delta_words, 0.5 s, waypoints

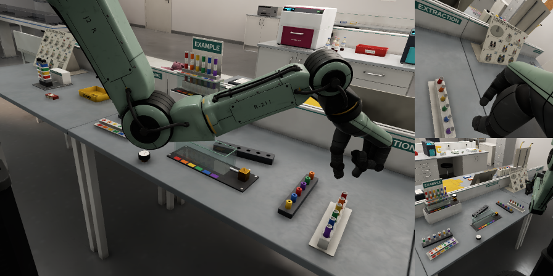R 341 350 557, 1 100 0, 99 -1 15, 12, tips 19 35 149, 21 78 150, 8 52 90, -13 48 80. Base. Camera 587, 2 45 89, 100 -5 0

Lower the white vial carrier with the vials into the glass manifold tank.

R right 6 down 22 away 10 ccw 9 open 15t500488500i499511500m499500500r500500499 B500500500
